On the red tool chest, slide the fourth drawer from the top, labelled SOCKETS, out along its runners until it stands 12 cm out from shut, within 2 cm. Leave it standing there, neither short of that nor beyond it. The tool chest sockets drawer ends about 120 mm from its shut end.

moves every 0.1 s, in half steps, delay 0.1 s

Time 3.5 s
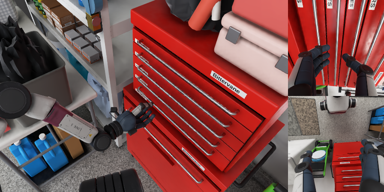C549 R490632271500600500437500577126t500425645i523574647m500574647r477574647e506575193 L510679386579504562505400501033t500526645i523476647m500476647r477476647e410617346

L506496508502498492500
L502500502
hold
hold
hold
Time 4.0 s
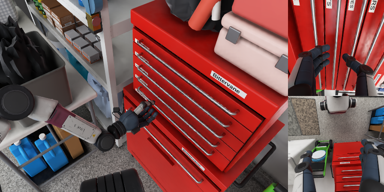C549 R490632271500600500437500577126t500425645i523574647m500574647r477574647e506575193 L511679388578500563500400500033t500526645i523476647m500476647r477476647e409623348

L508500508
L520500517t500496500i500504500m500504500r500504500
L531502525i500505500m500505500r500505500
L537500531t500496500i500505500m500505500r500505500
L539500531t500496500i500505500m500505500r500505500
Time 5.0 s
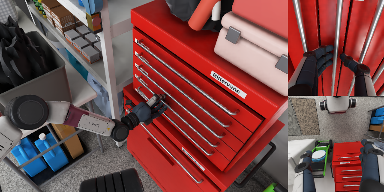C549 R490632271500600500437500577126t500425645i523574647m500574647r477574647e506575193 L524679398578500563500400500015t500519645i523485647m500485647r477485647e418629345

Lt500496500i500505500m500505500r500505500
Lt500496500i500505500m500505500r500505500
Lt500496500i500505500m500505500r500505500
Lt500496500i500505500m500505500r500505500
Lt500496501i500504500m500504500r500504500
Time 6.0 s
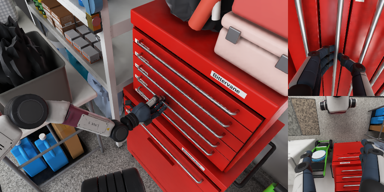C549 R490632271500600500437500577126t500425645i523574647m500574647r477574647e506575193 L522680397578500563500400500003t500512646i523491648m500491648r477491648e418629346

L449496457t500466478i500523488m500523488r500523488
L443494452
L449500457t500475483i500509495m500520490r500509495
L455506463t500479486i500501500r500501500
L457500465t500483488
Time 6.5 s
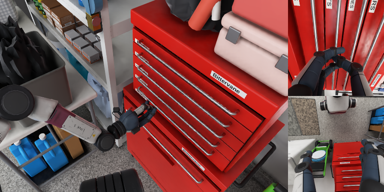C549 R490632271500600500437500577126t500425645i523574647m500574647r477574647e506575193 L510679387578500563500400500000t500497639i523512637m500490648r477512637e410623348

L463498467t500484489
L471500475t500486491i500498502m500523490r500498502e478496507
L480502483t500509506i500485508m500507498r500484508e482502506
L486500490t500508505i500485508r500485508
L494498494
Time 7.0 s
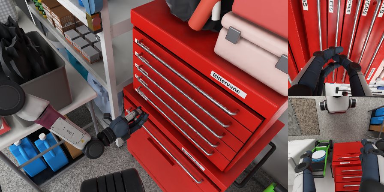C549 R490632271500600500437500577126t500425645i523574647m500574647r477574647e506575193 L502679381578500563500400500000t500500642i523505643m500489649r477505643e403621350

L498500496
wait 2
Lt500499499m500505498
Lt500498499i500500499
Lm500505498r500501500
Lt500497500i500501500m500506498
Lt500497499
Lt500498499m500505498
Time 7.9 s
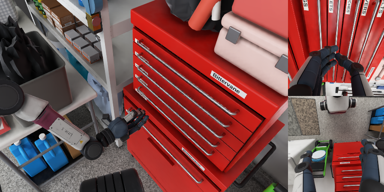C549 R490632271500600500437500577126t500425645i523574647m500574647r477574647e506575193 L501679380578500563500400500000t500505645i523497646m500492648r477497647e402621351

Lt500500499i500499500m500504498r500499500
Li500499500
hold
Lt500498499i500501500m500505498r500501500
Lt500497499r500501499
hold
hold
hold
Lt500498499
hold
Lm500504498
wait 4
L504500504t500499499i500499499m500504498r500499500
L508500508t500506500i500493500m500498499r500493501
L516500514t500515501i500484501m500489500r500484502
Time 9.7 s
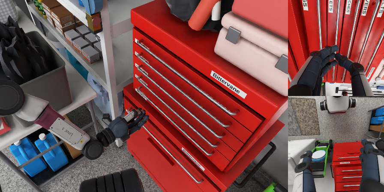C549 R490632271500600500437500577126t500425645i523574647m500574647r477574647e506575193 L502679380578500563500400500000t500506644i523497646m500492648r477497646e403621351

L522500517t500519501i500481501m500484499r500481501
L529500523r500485500
L533500527i500491500
L535500527m500497500
L533500527
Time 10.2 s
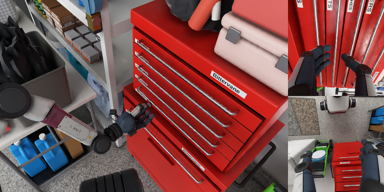C549 R490632271500600500437500577126t500425645i523574647m500574647r477574647e506575193 L509679386578500563500400500030t500524645i523478647m500477647r477478646e407623349

L531500525t500501500m500501500
L531500525t500499500
L529500523
L527500521t500499500
L522498517
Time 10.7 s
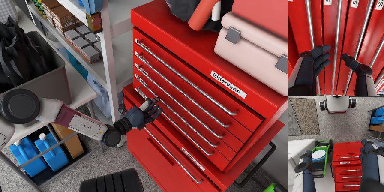C549 R490632271500600500437500577126t500425645i523574647m500574647r477574647e506575193 L517679393578500563500400500030t500525645i523477647m500477647r477477646e413626348

L518500516t500496500i500505500m500505500r500504500
L516502514t500495500r500505500
L514500512t500495500i500505500m500505500
L510500510t500495500i500505500m500505500r500505500
L508500506t500495500i500505500m500505500r500505500
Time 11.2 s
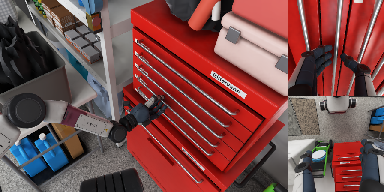C549 R490632271500600500437500577126t500425645i523574647m500574647r477574647e506575193 L522679397578500563500400500021t500520645i523482647m500482647r477482646e417628346

L504500502t500495500i500505500m500505500r500505500
Lt500495500i500506500m500506500r500505500
Lt500495500i500506500m500506500r500505500
Lt500495500i500506500m500506500r500505500
Lt500495500i500501500m500501500r500505500
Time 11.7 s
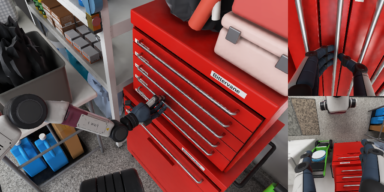C549 R490632271500600500437500577126t500425645i523574647m500574647r477574647e506575193 L523679397578500563500400500007t500514645i523488647m500488647r477488647e417629346

Lt500499500i500502499m500502499r500501500
Lt500488494i500508496m500508496r500506497
Lt500477487i500515493m500515493r500513494
L500500500t500470481i500519491m500519491r500518491
L496500498t500472482
L492502492t500475484i500517492m500518492r500516492
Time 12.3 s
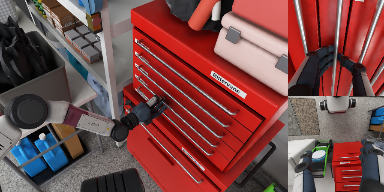C549 R490632271500600500437500577126t500425645i523574647m500574647r477574647e506575193 L523679398578500563500400500000t500508643i523492646m500492646r477492646e418629346

L486504488
L482504484t500476485m500515493
L480504483t500476484r500513494
L477504481
L475504481
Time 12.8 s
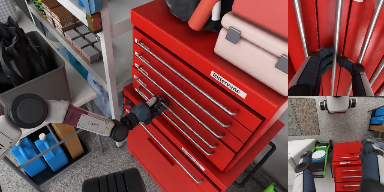C549 R490632271500600500437500577126t500425645i523574647m500574647r477574647e506575193 L522679397578499563500400500000t500503641i523497644m500495645r477497644e417628346

L480504483t500478486
L478506483i500511495
L473506479m500516492
L467504475
L465504471r500510495
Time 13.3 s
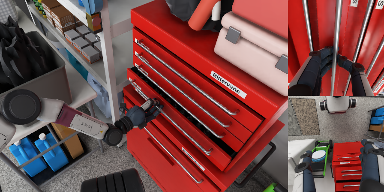C549 R490632271500600500437500577126t500425645i523574647m500574647r477574647e506575193 L517679393578500563500400500000t500503641i523498644m500493646r477498644e413626348

L463504469
L461504469
L461504469t500478485
L463504469
L465504473
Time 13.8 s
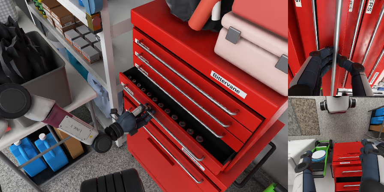C549 R490632271500600500437500577126t500425645i523574647m500574647r477574647e506575193 L508679385578500563500400500000t500503641i523499644m500493646r477498644e407622349

L469504475
L473504479
L480504483
L484504488
L488504490
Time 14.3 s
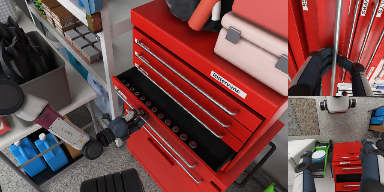C549 R490632271500600500437500577126t500425645i523574647m500574647r477574647e506575193 L501679380578500563500400500000t500503641i523499644m500493646r477498644e402620351

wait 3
Lt500483490i500508496m500513495r500507497
L498504500t500494497i500503499m500505499r500503499
Lt500501500i500499500m500499500r500499500
Lt500502500i500498500m500498500r500498500
L500504500t500503500i500497500m500496500r500497500
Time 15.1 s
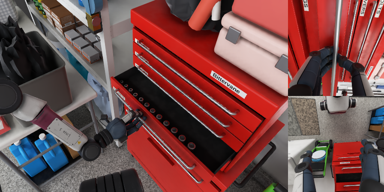C549 R490632271500600500437500577126t500425645i523574647m500574647r477574647e506575193 L500679379578500563500400500000t500505642i523498645m500492646r477497644e401620351

Lt500503500i500496500m500495500r500496500
Lt500515501i500484501m500488500r500485501
Lt500528502i500476502m500480501r500477502
L494500494t500531502i500478502m500478501r500477502
L486500488t500521501i500480501m500482500r500480501
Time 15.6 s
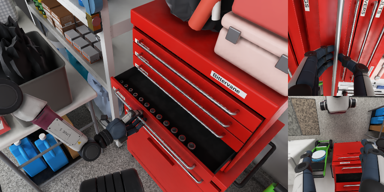C549 R490632271500600500437500577126t500425645i523574647m500574647r477574647e506575193 L500679379578500563500400500017t500517643i523485646m500482646r477485645e402620351

L471500479
L461500469t500503500
L453500459m500499500
L449500457
L453500459
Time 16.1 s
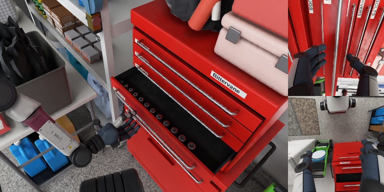C549 R490631271500600500437500577126t500425645i523574647m500574647r477574647e506575193 L491679372578500563500400500055t500537644i523465647m500464646r477465646e396619352

L459500467
L473500479
L486500488
L494500494
hold
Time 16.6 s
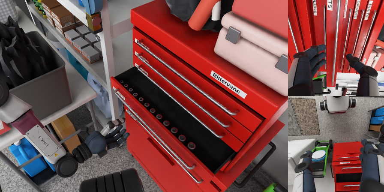C549 R490632271500600500437500577126t500425645i523574647m500574647r477574647e506575193 L482679365578500563500400500055t500537644i523465647m500465647r477465646e391619353

hold
hold
hold
hold
hold
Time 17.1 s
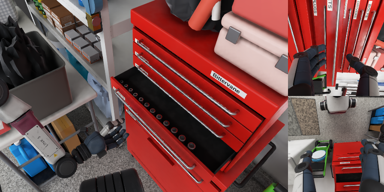C549 R490632271500600500437500577126t500425645i523574647m500574647r477574647e506575193 L482679364578500563500400500055t500537644i523465647m500465647r477465646e391619353

hold
hold
hold
hold
hold
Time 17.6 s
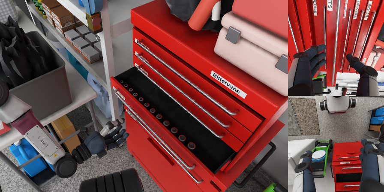C549 R490632271500600500437500577126t500425645i523574647m500574647r477574647e506575193 L482679364578500563500400500055t500537644i523465647m500465647r477465646e391619353

done
